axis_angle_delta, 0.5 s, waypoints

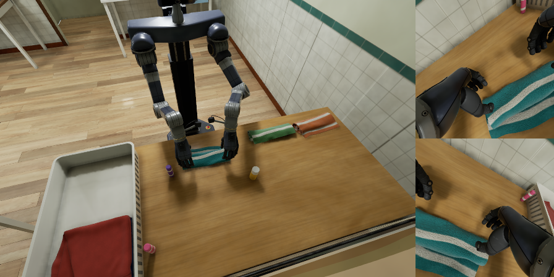R 629 -93 896, -7 18 -98, 99 -11 -9, 46, tips 15 17 124, 21 77 125, 4 77 125, -13 77 121, -28 79 110. L 632 83 897, -11 -16 -98, -99 11 10, 46, tips 15 -17 124, 21 -77 125, 4 -77 125, -13 -78 121, -28 -80 109. Base. Camera 1124 -126 1733, -58 15 -80, 26 97 -1

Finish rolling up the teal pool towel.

right position: -0.5 0.4 -3.3; rotation: 0.11 0.88 0.46 6.2; gripper: 4.4; thumb: 0.0 0.1 0.0; index: 0.0 -0.2 0.0; middle: 0.0 -0.1 0.0; ring: 0.0 -0.1 0.0; little: 0.0 -0.1 0.0
left position: -0.1 -0.3 -3.3; rotation: 0.08 0.77 0.63 7.2; gripper: 4.3; thumb: 0.0 -0.1 0.0; index: 0.0 0.1 0.0; middle: 0.0 0.1 0.0; ring: 0.0 0.1 0.0; little: 0.0 0.1 0.0
base: 0.0 0.0 0.0
